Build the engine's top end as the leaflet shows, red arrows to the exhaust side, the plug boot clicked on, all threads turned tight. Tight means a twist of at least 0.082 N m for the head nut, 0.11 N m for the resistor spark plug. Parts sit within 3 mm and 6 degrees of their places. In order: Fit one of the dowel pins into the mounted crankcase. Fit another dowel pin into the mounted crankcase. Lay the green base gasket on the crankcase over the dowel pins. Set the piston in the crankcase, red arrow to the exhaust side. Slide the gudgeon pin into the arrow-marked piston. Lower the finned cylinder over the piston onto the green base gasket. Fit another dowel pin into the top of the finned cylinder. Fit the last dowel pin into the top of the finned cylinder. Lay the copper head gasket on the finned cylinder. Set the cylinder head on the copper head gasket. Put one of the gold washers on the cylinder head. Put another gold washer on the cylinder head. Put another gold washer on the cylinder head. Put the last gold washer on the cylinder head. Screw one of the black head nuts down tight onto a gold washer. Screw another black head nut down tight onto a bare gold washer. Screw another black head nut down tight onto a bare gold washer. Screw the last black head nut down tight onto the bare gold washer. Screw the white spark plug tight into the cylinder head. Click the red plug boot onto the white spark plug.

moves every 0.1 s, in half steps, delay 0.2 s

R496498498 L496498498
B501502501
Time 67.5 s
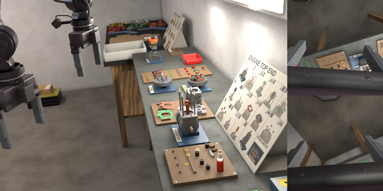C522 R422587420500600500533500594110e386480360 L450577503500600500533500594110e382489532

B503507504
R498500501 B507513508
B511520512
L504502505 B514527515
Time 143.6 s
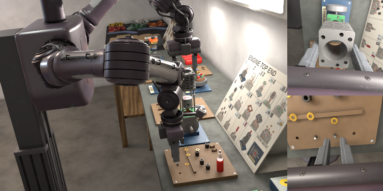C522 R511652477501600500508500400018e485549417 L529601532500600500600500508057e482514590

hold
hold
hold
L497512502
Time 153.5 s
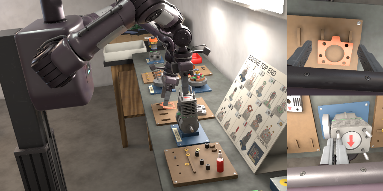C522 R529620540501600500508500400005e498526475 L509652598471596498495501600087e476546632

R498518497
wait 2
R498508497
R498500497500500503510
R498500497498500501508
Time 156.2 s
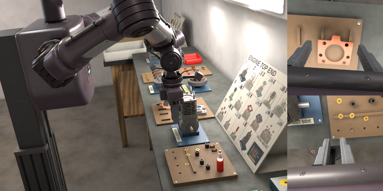C522 R514632499500600500508500400019e492527438 L510652598471596498495501600087e476546632

R482566453e502568456
R490556470e505562474
R495542486e508540494
R498520497500500500500e507518502
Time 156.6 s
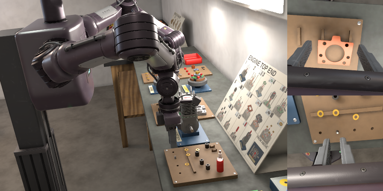C522 R510647488500600500508500400019e491538428 L509652598471596498495501600087e476545632

hold
hold
R497500500
R497502500
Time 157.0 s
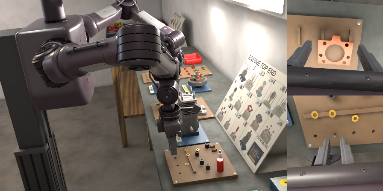C522 R510652487500600500508500400019e492544426 L509652598471596498495501600087e476545632

R498514501e506518501
R498526501e508536501
R499526498e508532504
R499518498
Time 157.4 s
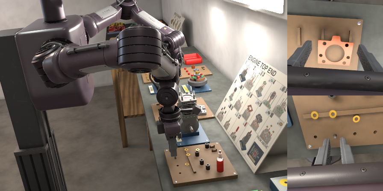C522 R510654488500600500508500400019e493545426 L509652598471596498495501600087e476546632

R497508500
hold
hold
R499498498500500500482
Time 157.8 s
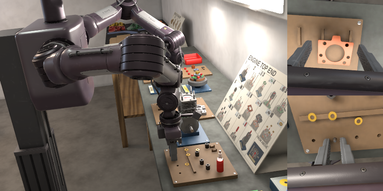C522 R510657488500600500508500400019e493550426 L509652598471596498495501600087e476546632

hold
hold
hold
R497500500
hold
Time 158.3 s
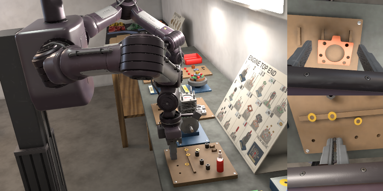C522 R510657487500600500508500400005e493550426 L509652598471596498495501600087e476546632

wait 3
R500478503
R502454509
R511438524
R520432540
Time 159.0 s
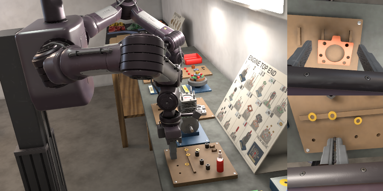C522 R510656488500600500508500400005e493549426 L509652598471596498495501600087e476546632

R526428551
R528426557
R529426558
R526426558e508446560
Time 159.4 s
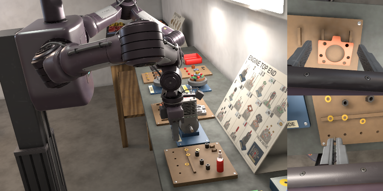C522 R514641496500600500508500400005e494542431 L509652598471596498495501600087e476546632

R528424557e501436564
R528424557e498448564
R529428558e495450569
R530438560e495458572
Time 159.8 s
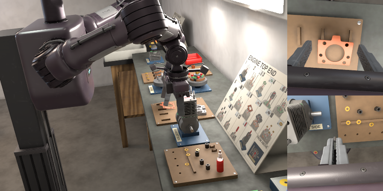C522 R521625509500600500508500400005e496531443 L509652598471596498495501600087e476545632

R528466554e504482565
R522498541
R511524522
R502534503
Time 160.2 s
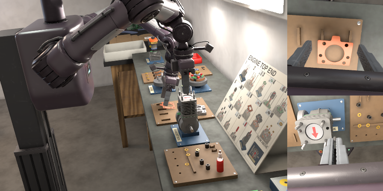C522 R528612522500600499508499400005e495522457 L509652598471596498495501600087e476546632

R499522496
hold
R496500498
hold
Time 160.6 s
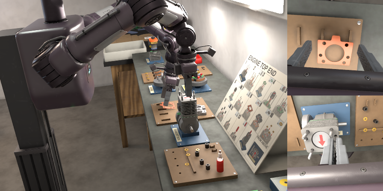C522 R530617525500600500508500400005e498525461 L510652598471596498495501600087e476545632

hold
hold
R499502496
R501504494
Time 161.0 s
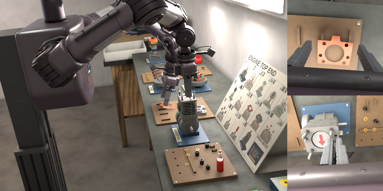C522 R530618525500600500508500400005e498525461 L509652598471596498495501600087e476545632

R499506496
R498510497
R498512497
R498510497
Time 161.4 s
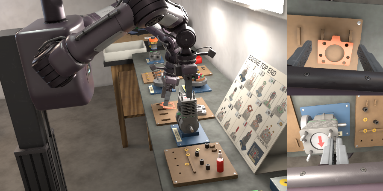C522 R530619525500600500508500400005e498526461 L509652598471596498495501600087e476545632

R498510497
hold
hold
R499514498
R499518498
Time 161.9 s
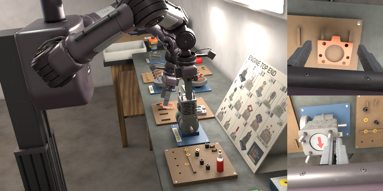C522 R530620525500600500508500400005e498527460 L509652598471596498495501600087e476545632

R498522497
R498524497
hold
hold
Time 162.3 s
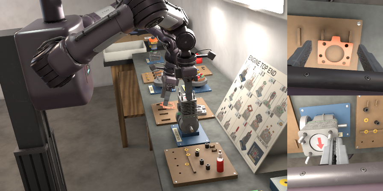C522 R530621525501600500508500400005e499527461 L509652598471596498495501600087e476545632

R498510497
R498502497498500501510
R498500497498500501508
hold
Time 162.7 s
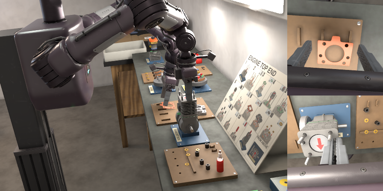C522 R530621525500600500508500400005e499527461 L509652598471596498495501600087e476546632

hold
hold
hold
hold
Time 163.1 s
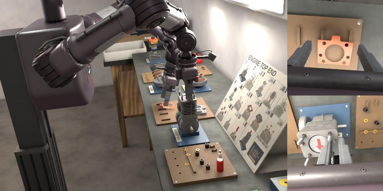C522 R530621524500600499508499400013e499527461 L509652598471596498495501600087e476546632

hold
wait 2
L499514498500500497500
L499528498e504530505
L497526500500500497500
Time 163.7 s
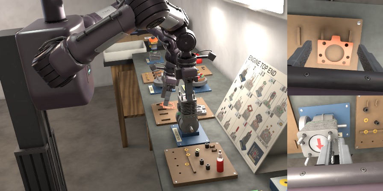C522 R530621525500600499508499400013e499527461 L509652598471596498495501600087e476545632

L497516500
L499506498
hold
hold
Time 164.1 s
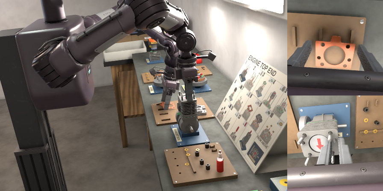C522 R530621525500600499508499400013e499527461 L510658598473596497495501600087e476550633

L499498498500500500485
hold
hold
hold
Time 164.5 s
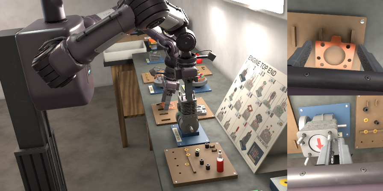C522 R530621524500600499508499400013e499527461 L510658598472596497495501600087e476550633

L496498498
hold
hold
L499498498500500500496
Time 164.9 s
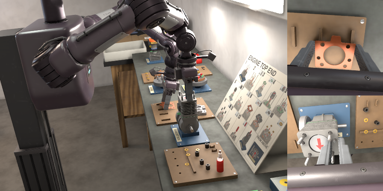C522 R530621525500600499508499400013e499527461 L510658598472596497495501600075e476550633

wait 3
R498476497 L498474494
R498454494500504500500 L500448487
R495456471500524500500 L505432464500500497500
R496474442502546499500e483482455 L510426440501500494500
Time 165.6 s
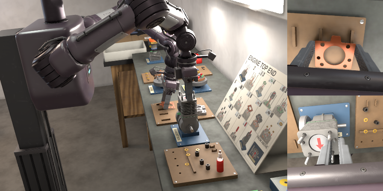C522 R530619525500600499508499400013e498526461 L510656598472596497495501600075e475549634

R497500420502564499500e481488442 L513422428502500493500
R495520408500576500500e489512433 L515422423501498494500e519460465
R495532408500580500500e493530428 L516422422501498494500e519446455
R496536412500580500500e489534430 L516422425501500494500e518446451
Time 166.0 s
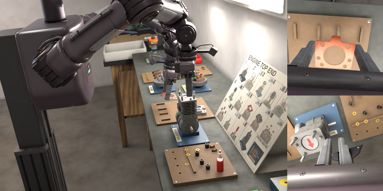C522 R530614514500600500477500403013e494523451 L512640587476597498495501600075e476543631

R495536414500580500500e486536432 L513424425501500494500e514446449
R493536412500580500500e483536435 L513424422500498493500e512446443
R495536414500578500500e480534440 L515430418500498493500e516456438
R495534418500574500500e477532447 L516442412501500494500e522472433
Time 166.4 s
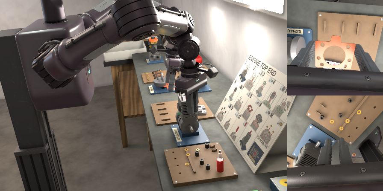C522 R530621497500600500430500429013e491530434 L515625572480598498494500600075e479531621

R497526437500560500500 L520456404501500494500e529484425
R497518457500542500500 L522470400500498493500e529490420
R497508480497520500500 L520482404500498493500e527494419
L517492414500500493500
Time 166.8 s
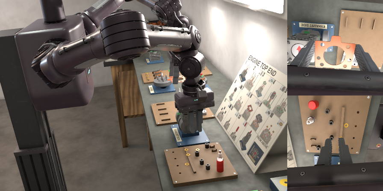C522 R529629477500600501401500483013e485536421 L520610550485599499493500600075e483523607

R498498504500500500500 L510514447
R497498502 L501530479
L499522496
L498508501
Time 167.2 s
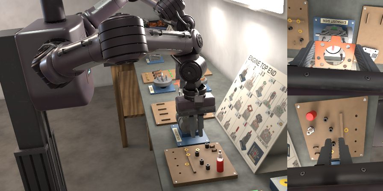C522 R529630474500600500400500492013e484537420 L524609532490599500492500600075e488523592

L497500502
hold
hold
hold
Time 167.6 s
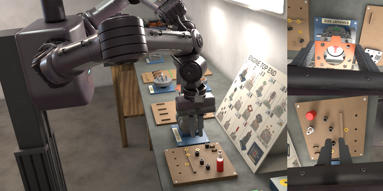C522 R529630474500600500400500492013e484537420 L524613531490599499492500600075e489525592

R498498504 L496500505
R498498507 L496500508
R498498507
hold
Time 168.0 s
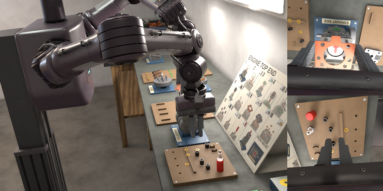C522 R529630474500600500400500492013e484537420 L524613531490599499492500600075e489525592

hold
hold
L501500502500498503500
L501502502499498506500
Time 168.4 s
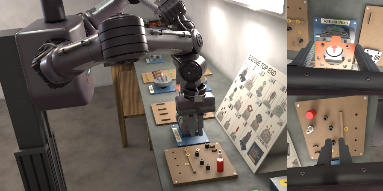C522 R529630475500600500400500492013e485537420 L524613532490599499492500600075e489525592

L500506503
L500510503
L497510502
L497508502
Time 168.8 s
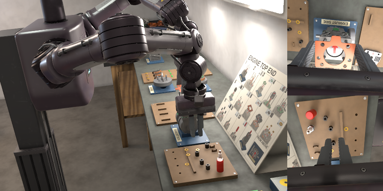C522 R529630475500600500400500492013e485537420 L525613532487599499492500600075e489526591

L497504502
L497502502
hold
hold
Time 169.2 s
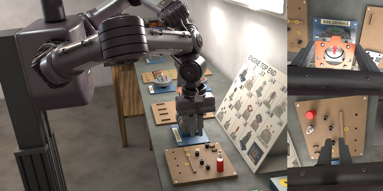C522 R529630475500600500400500492013e485537420 L525615532487599499492500600075e490527591

L497486502500500497500
L498478501500500493500
L498484501501500494500
L497494502500500497500
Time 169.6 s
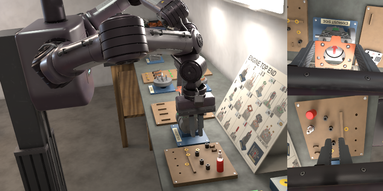C522 R529630475500600500400500492013e485537420 L525614532489599499491500600075e490526592

hold
hold
L498504501
L497510502
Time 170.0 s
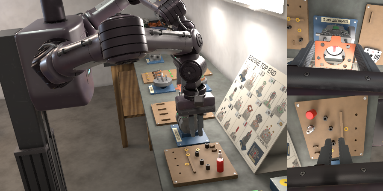C522 R529630475500600500400500492013e485537420 L525613532491600499491500600075e489525593

L497512502
L497512502
hold
hold
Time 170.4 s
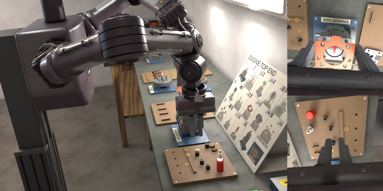C522 R529630475500600500400500492013e485537420 L525615532491600499492500600075e489526593

hold
L500510503500502503500e503502488
L498520504499502506500
L498520504
L498516501
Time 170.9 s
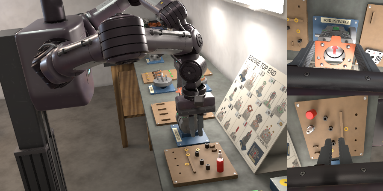C522 R529630475500600500400500492013e485537420 L525617532490599499492500600075e490527592

R497498502 L498514501
L498514501
hold
hold
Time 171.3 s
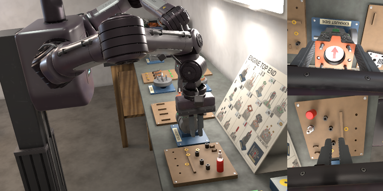C522 R529630475500600500400500492013e485537420 L525621532488599499492500600075e491529591

hold
L500502503
L500500503500500500510
hold
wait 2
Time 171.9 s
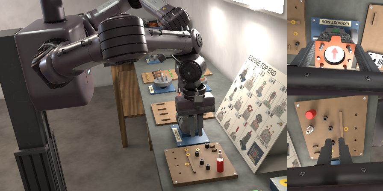C522 R529630475500600500400500492013e485537420 L525621532488599499492500600075e491529591

L497498502
hold
hold
L497498502
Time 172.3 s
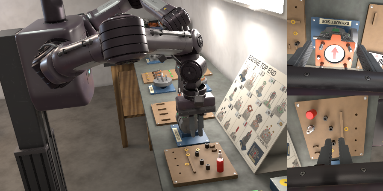C522 R529630475500600500400500492013e485537420 L525621532488599499492500600085e491529591

hold
hold
L497474502
L498450504500502500500
L503440518499514498500
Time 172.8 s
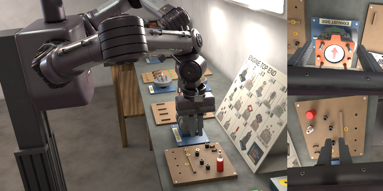C522 R529630475500600500400500492013e485537420 L525621532488599499492500600085e491529591

L512444536500526497487
L524458562500546497500e475462507
L535478582499566496500e474466512
L537510585498576494500e485484519
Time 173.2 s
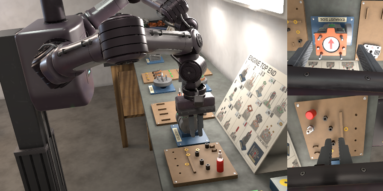C522 R529630475500600500400500492013e485537420 L527610536489599500503500600085e487523593

L532540579498578494500e495500519
L529560568499576496500e508520524
L524574557498572497500e520546533
L522580551496570495500e523562540
